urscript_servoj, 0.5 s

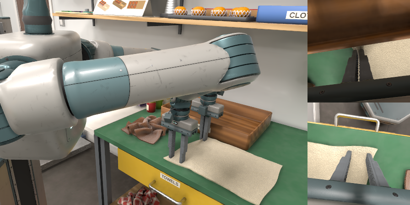R joints 101 -10 -116 100 96 -61 58, 437 159 16, 1 0 -100, -75 66 0, 38. L joints 76 53 -87 107 80 -85 -78, 571 312 16, 0 0 -100, 75 -67 0, 4. Torso joints 641. Base. Camera 324 -603 529, 2 93 -36, 100 -1 3
servoj([1.7546, -0.1786, -2.0327, 1.7416, 1.6743, -1.0596, 1.0082]) # right
rq_move(179) # right
servoj([1.3347, 0.9249, -1.5154, 1.8659, 1.3920, -1.4880, -1.3547]) # left
rq_move(246) # left
set_torso([0.641])
set_base([0.000, 0.000, 0.0000])

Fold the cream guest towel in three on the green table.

servoj([1.7488, -0.1641, -2.0371, 1.7399, 1.6725, -1.0569, 0.9917]) # right
rq_move(212) # right
servoj([1.3326, 0.9235, -1.5163, 1.8628, 1.3906, -1.4850, -1.3566]) # left
rq_move(247) # left
set_base([0.000, 0.000, -0.0003])
